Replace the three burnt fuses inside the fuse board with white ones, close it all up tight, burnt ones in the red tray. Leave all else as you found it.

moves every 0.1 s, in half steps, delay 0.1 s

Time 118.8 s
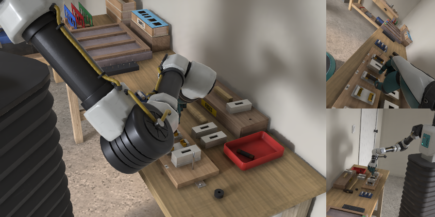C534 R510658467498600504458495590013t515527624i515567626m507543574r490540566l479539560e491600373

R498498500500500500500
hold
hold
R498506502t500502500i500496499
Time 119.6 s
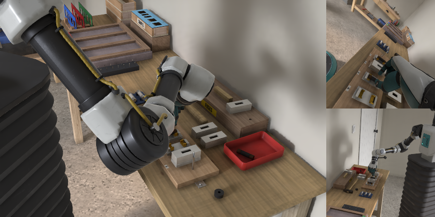C534 R509663467498600504457495590006t515532623i516561624m506543573r490540565l478540559e488603374

R498528502t500497501
R498520502t500499500
R498510500
R500502500
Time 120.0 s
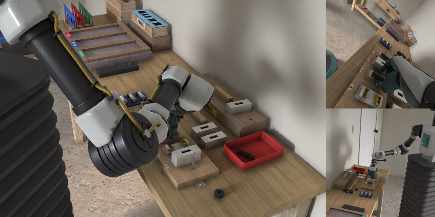C534 R509669467498600505457495590011t515528625i516565626m506543574r490540566l478539560e485606376

hold
R498498502
hold
Rt500506500i500495500
R498496500500498500500
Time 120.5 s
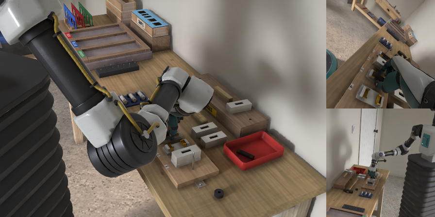C534 R509669467498600504457495590010t515529625i516564626m506543574r490540566l478539560e485606376

R498496500500496500500t500506500i500494500
R500498502500498500500t500505500i501494500
R500498502500502500500t500501500i500498500
Rt500506498i501494498m500500499r500500499l501500499
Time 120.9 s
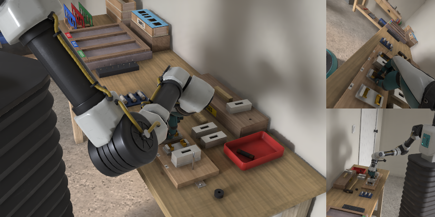C534 R509669467498600505456495590003t515534625i516560626m506543574r490540566l478539560e485606377

R498496500500498500500t501512496i502489496m501500497r500500497l501500497
R498488500500500500500t501515494i502485494
R502476500500504500500t501514495m500500497r500500497l501500497
R514468497500510500500t501515495i502485495m500500497r500500497l500500498
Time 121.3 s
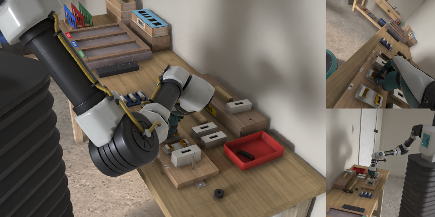C534 R510666467498600505458495590001t515535624i516558625m506544571r490540562l479540556e487605375

R528468497500516500500m500500497l500500498
R548476494500526500500t502515495m500500497r500500497l500500498
R562488491498534500500
R569494486498538500500m500500497r500501497l500501498
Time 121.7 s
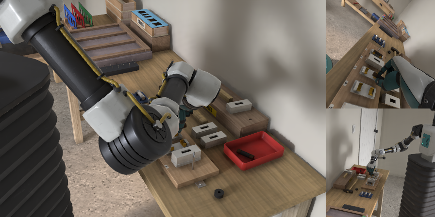C534 R519662465498600504473495596001t515535624i516558626m506544568r491540559l479540554e493598372

R573496486498540498500
R573498488498540498500m500500497r499501498l500501498
R571500488498538498500
R571498488498538498500
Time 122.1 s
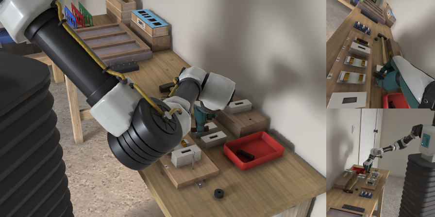C534 R537662462500600503506497600001t515535624i516558626m507544564r490541557l478541552e496595371

R573498488498540500500m500501498r500501499l500501499
R573500488498540500500
R571500488498538498500
R571500488498538498500
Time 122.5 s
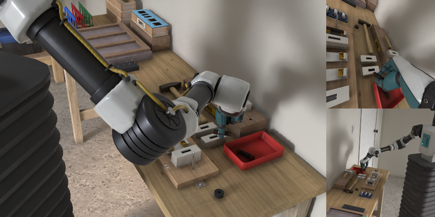C534 R553663459500600502534499594002t515535624i516558626m507545563r490542556l478542551e497595374

R571500488498538500500
R569500488498538500500
R561500489498534498500
R546500492498526498500
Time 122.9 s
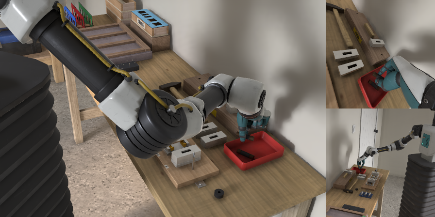C534 R566663456500600501555500583002t515535624i516558626m507545563r490542556l478542551e498597380

R530498494498518500500
hold
R502496500500502498500
hold
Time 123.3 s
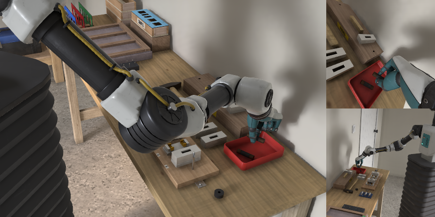C534 R571664455500600500562500579002t515535624i516558626m507545563r490542556l478542551e498598383

hold
R496506500
R494516500
R494528500
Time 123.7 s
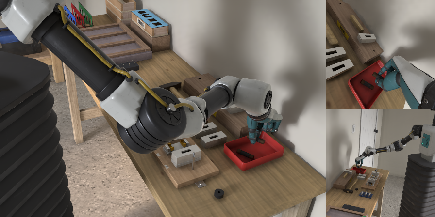C534 R570666455500600500562500579002t515535624i516558626m507545563r490542556l478542551e497599384

R496536500
R496536500
R498528500
R498518500
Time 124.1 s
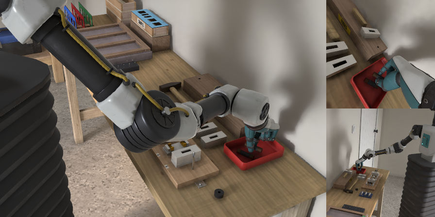C534 R570673455500600500562500579002t515535624i516558626m507545563r490542556l478542551e495602389

R498508500
hold
hold
hold
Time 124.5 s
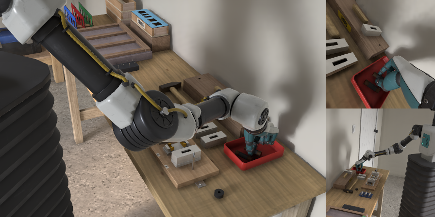C534 R570675455500600500562500579002t515535624i516558626m507545563r490542556l478542551e495603390

hold
Rt502511497i502489496r500501500
Rt501504499i501496499
Rt500499500i500501500r500499500
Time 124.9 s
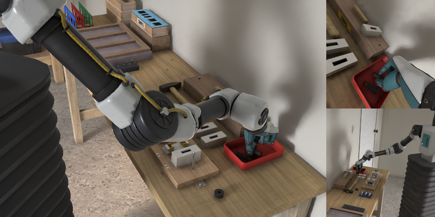C534 R570675455500600500562500579003t515534624i516559626m507545563r490543556l478542551e495603390

Rt500497500i500503500r500499500
Rt500495500i499505500
Rt500493499i499508499m500499505r500500503l501498502
Rt500496500i499506500m500499504r500499504l500499503
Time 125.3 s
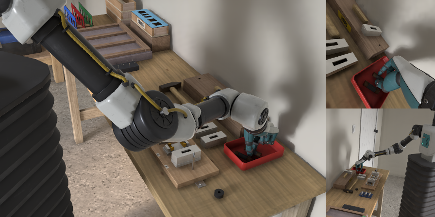C534 R570675455500600500562500579012t515528624i515565625m507544565r490541558l479541552e495603390

Ri500503500m500499507r500499507l500498506
R498494500
R498486500i500499500m500501504r500500504l500500503
R496474500m500500502l501500502
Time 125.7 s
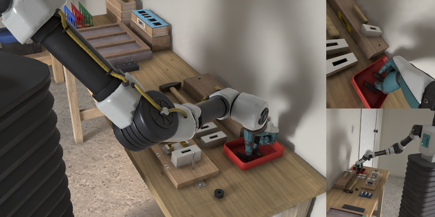C534 R570674455500600500562500579013t515527624i515567626m507544571r490540564l478539557e495602389

R492454502500498500500m499500502r500500502
R484440507500494500500m499500502
R465442516502486498500m500500502l500500501
R445452525504478498500m500500502
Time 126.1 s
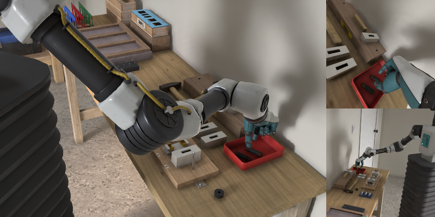C534 R567664457501600501558499582013t515527624i515567626m506544573r490540566l479539559e497598382

R428466534504470498500
R418482538504464498500
R414492541506462500500
R414494541506462500500
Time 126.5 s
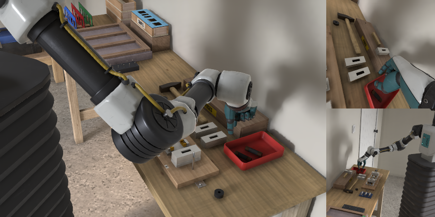C534 R549659466502600505533495594013t515527624i515567626m506543574r490540566l479539559e495598377

R414494541506464500500
R414494543506464500500
R414496543506462500500
R412496543506462500500
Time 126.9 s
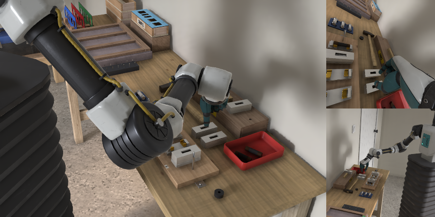C534 R531659475501600510506490599013t515527624i515567626m506543574r490540566l479539559e490603378

R414494541506462502500
R416494540504464502500
R414496541504462502500
R416496540506464502500
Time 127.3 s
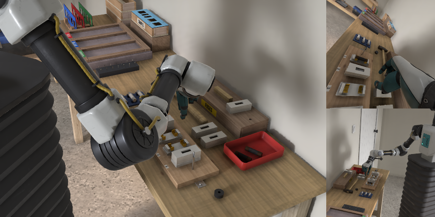C534 R515659483498599513482487598013t515527624i515567626m506543574r490540566l479539559e484610384

R420494540506464504500
R426496536504468504500
R443496527504476502500
R461496518502484502500
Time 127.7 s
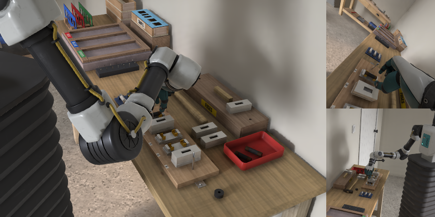C534 R500658490493599516461483590013t515527624i515567626m506543574r490540566l479539559e477615393

R482496509500492500500
R494498502
hold
hold
R498506500t500501500i500499500
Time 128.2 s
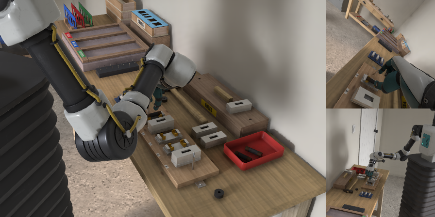C534 R498658492493599516457483589013t515527624i515567626m506543574r490540566l479539559e475616394

R498514502500500502500
R498526502
R500534502
R500536500
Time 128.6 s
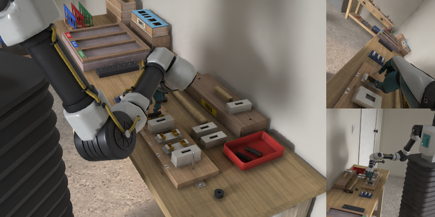C534 R498663492492598516457482589012t515528624i515566626m506543574r490540566l479539559e474617396

R498530500
R498520500
R498510500
hold
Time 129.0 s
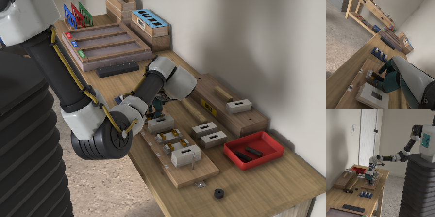C534 R498669492492598516458482589011t515529624i515566626m506543574r490540566l479539559e473617397

Rt500499500
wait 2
R498500500500498500500t500504500i500494500
R498500500500496500500
Ri500493499
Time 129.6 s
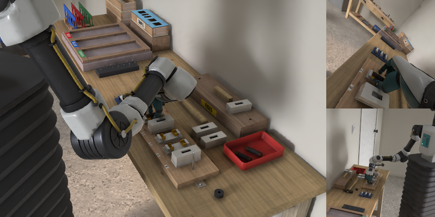C534 R498669492492598515457483588008t515530624i515563626m506543574r490540566l479539559e473617398

R498500502502502500500t500498500i501493500
R498500502502502500500t500501500i500498500
R498498500500498500500t500506499i501494498m500500499r500500499l500500499
R498490500t501511497i502490496m500500497r500500497l500500497
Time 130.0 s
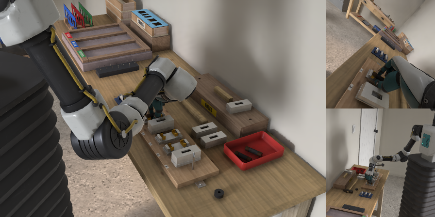C534 R498669492492598516456482588006t515531624i516559626m506544574r490540566l479539559e473617397

R498476502500502500500t501514495i502486494l501500497
R498456500t501513496i502486495m500500497r500500497
R500440500500502500500t501513496m500500497r500500497l501501498
R508438496500504500500t501514496m500500497l500500498
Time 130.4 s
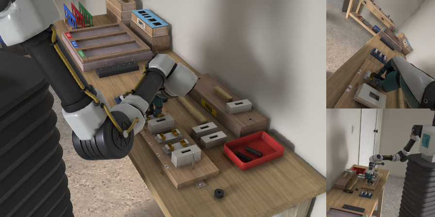C534 R498661492492598516457482589002t515533624i516557625m506544570r490540562l479540556e475616395

R522446491498510500500m500500497r500500497l500500498
R543468482498520500500m500500497l500500498
R563486475496528500500m500500497r500501497l500501498
R576500468496532498500
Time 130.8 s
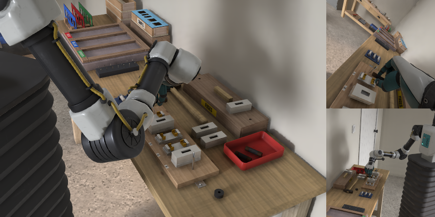C534 R507654488494599515469484594002t515534624i516557625m506544567r490541559l479540553e482611389

R584504466496534498500m500500497l500501498
R584506466494536498500r499501498
R584506466494536498500
R584506466494536498500m500501498r499501499l500501499
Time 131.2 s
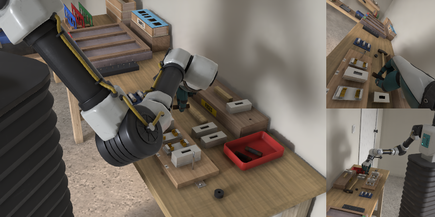C534 R523655481498599512491488599002t515534624i516557625m506544564r490542557l478541551e490605382

R584506466494536498500
R584506468494534498500
R584506466494534500500
R586506465494536500500
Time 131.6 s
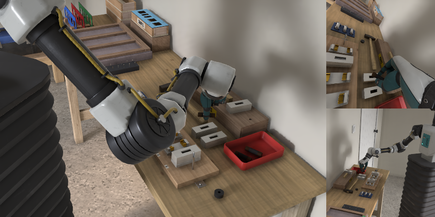C534 R542657473500600508517492598003t515534624i516557625m506545562r490542556l478542551e495600380

R586506465494536500500
R584506468496536500500
R584506466496536500500
R580512466494534500500
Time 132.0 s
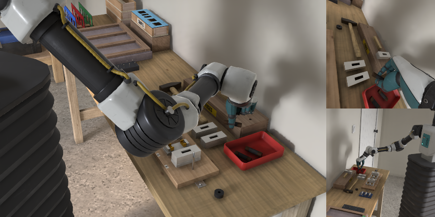C534 R563660464500600504546496589002t515534624i516557625m506545562r490542556l478542551e498598384

R573516470494530500500
R555516479496524500500
R535512486498516500500
R516504493498508498500
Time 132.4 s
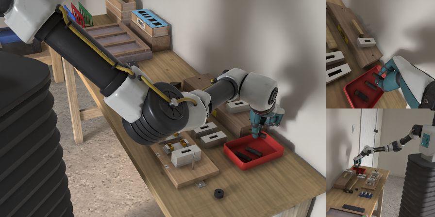C534 R575663459499600501560499580002t515534624i516557625m506545562r490542556l478542551e499598391

hold
hold
hold
R496498500
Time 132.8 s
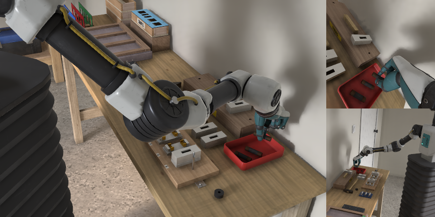C534 R577664459500600501562499579002t515534624i516557625m506545562r490542556l478542551e499598392

hold
R496498500
hold
hold
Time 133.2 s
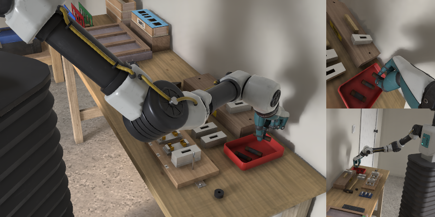C534 R576664459500600500562499579002t515534624i516557625m506545562r490542556l478542551e499599392

hold
R496504498
R496514496
R496528498
R496534500
R496534500
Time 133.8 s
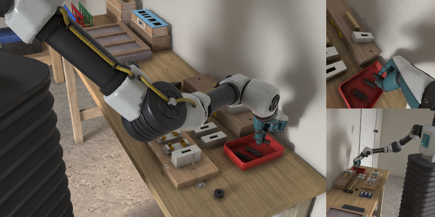C534 R576669458500600501562500579002t515534624i516557625m506545562r490542556l478542551e498600395

R498528498498500500500
R498516500
R496508500500500500500
hold
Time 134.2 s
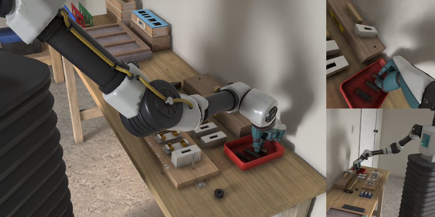C534 R576675458500600500561500579002t515534624i516557625m506545562r490542556l478542551e497601398

hold
hold
hold
hold
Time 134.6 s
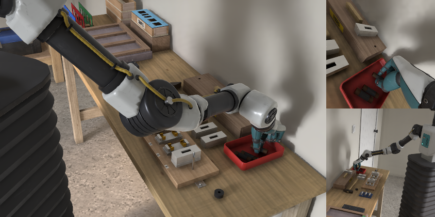C534 R576675458500600500561500579002t515534624i516557625m506545562r490542556l478542551e497601398

R498494500
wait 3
Rt501507498i501493498
Rt500501500i500499500
Rt500498500i500502500
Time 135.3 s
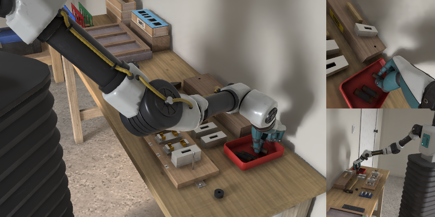C534 R576675458500600500561500579004t515533624i516559626m506545562r490542556l478542551e497601398

Rt500496500i500504500
Rt500494500i499507500m500500502r500499502l500499501
Ri499507500m500497504r501497503l501497503
Rt500498500m500499505r500499506l500499504
